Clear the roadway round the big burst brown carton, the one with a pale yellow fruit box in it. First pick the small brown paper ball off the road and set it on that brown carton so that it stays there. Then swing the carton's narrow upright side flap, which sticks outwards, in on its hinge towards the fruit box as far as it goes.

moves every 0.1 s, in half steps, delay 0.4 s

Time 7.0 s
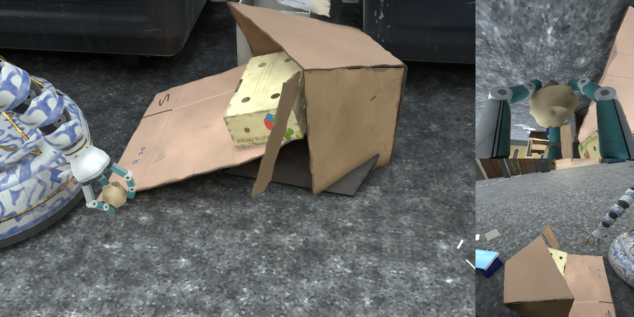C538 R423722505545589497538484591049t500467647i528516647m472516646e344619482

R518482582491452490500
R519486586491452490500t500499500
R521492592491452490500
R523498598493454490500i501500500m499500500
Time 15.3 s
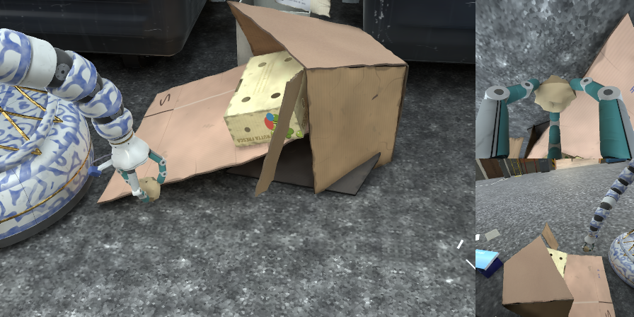C538 R438730514520598506504493600056t500464646i531518646m469518646e385617482

R496526495
hold
hold
hold
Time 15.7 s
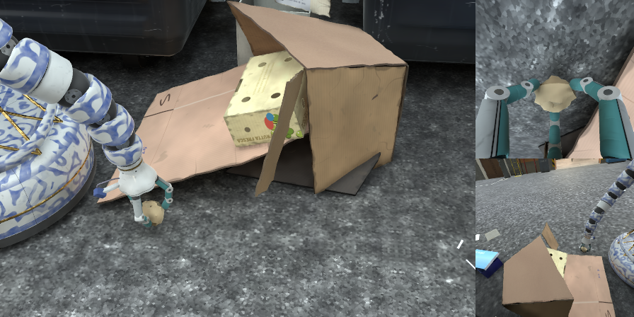C538 R439741507516599507511492599055t500464646i531518646m469518646e389621488

hold
R500502500499502498500
R500506500500502494500
R498510501500500487500
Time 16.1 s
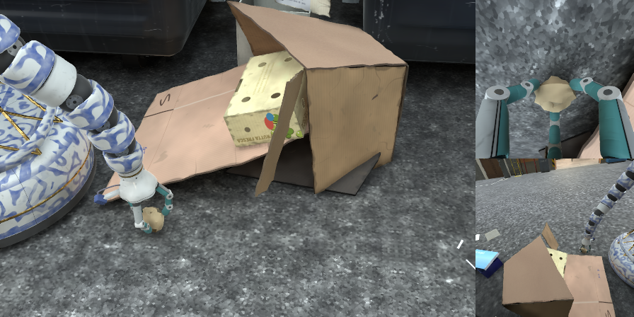C538 R439744507516599506511492599055t500464646i531518646m470517646e389622490

R497512499501500483500
R496514499500500479500
R498514501501500477500
R497514503500500481500
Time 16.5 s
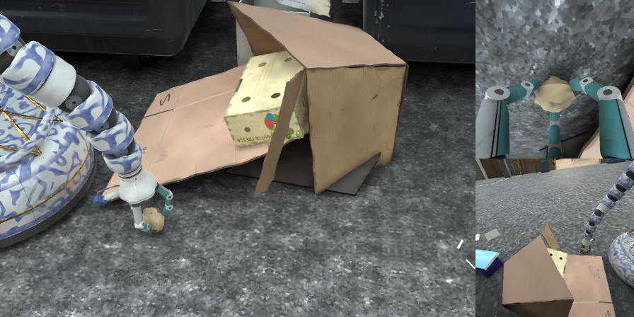C538 R439745507519598506512492599054t500465646i531518646m470517645e388622490

R497514503501500483500
R499514503
R498514501
hold
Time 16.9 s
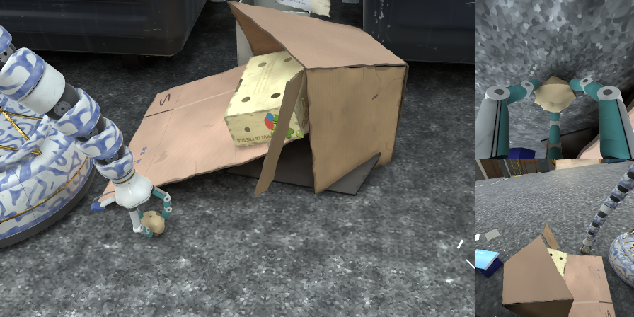C538 R439747507530595506511490599054t500465646i530518646m470517645e382625490

R497506497500500500500t500505499i495497499m505496499
Rt500502500i498499500m502499500
Rt500499500i501501500m499501500
R500498500t500497500i503502500m497502500
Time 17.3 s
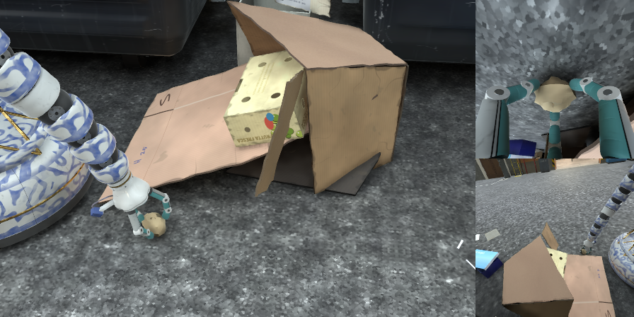C538 R439749507534594507510489599054t500465646i530518646m470517645e381627493

Rt500495500i504502500m496502500
Rt500489500i510505500m489506500
Ri508505500m491505500
hold
